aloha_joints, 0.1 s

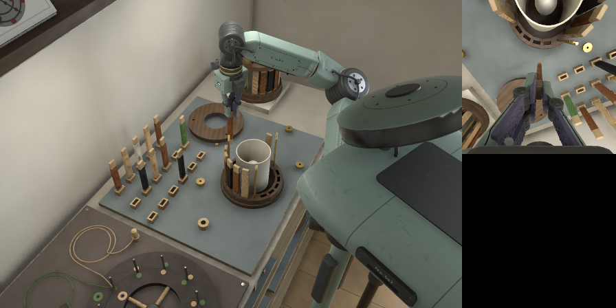R joints 54 113 -61 98 -61 112 57, 652 10 1082, 1 1 -100, 2 100 1, 7. Torso joints 601. Base. Camera -141 603 1916, 56 -42 -72, -60 -80 0
[0.945, 1.972, -1.071, 1.717, -1.067, 1.949, 0.991, 0.06, 0.601, 0.000, 0.000, 0.000]

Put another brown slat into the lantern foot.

[1.119, 1.953, -1.009, 1.821, -1.019, 1.964, 0.567, 0.00, 0.601, 0.000, 0.000, 0.000]
